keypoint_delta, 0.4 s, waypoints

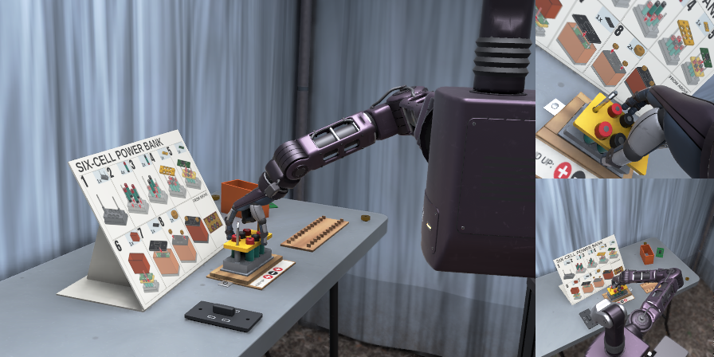R -32 431 1253, 1 100 0, -89 1 45, 67, tips 13 -1 105, 20 79 105, 5 79 105, -8 35 51, -18 34 46. Base. Camera 505, 1 23 97, 100 -3 0

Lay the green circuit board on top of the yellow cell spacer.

R500402500496500503504500499t500501500i500500500m501500500r500499504l501499504 B500500500
